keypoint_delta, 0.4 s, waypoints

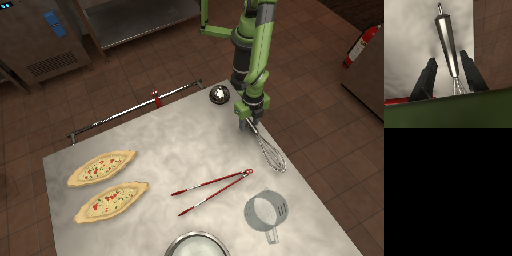R 171 716 403, 6 99 -12, 90 0 43, 48. Camera 1628, -5 87 49, 100 6 0

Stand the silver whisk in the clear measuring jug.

R500507499
